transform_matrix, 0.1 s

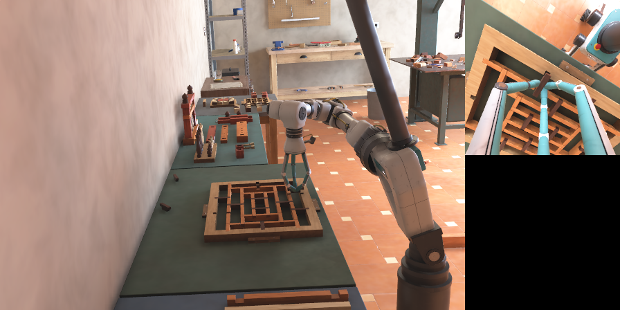R 377 -304 49, 0 -4 -100, -1 100 -4, 6, tips 0 -12 199, 4 7 197, -4 7 197. Base. Camera 549 1380 710, 3 -96 -29, -100 -1 -6
matrix: -1.000 -0.010 -0.001 0.377 -0.010 0.999 -0.045 -0.304 0.001 -0.045 -0.999 0.049; gripper: 0.006; thumb: 0.000 -0.012 0.199; index: 0.004 0.007 0.197; middle: -0.004 0.007 0.197
base: 0.000 0.000 0.000

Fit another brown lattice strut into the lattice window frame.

matrix: -0.999 -0.019 -0.042 0.378 -0.017 0.999 -0.042 -0.303 0.042 -0.041 -0.998 0.040; gripper: 0.022; thumb: 0.000 0.012 0.189; index: -0.017 -0.010 0.185; middle: 0.018 -0.010 0.185
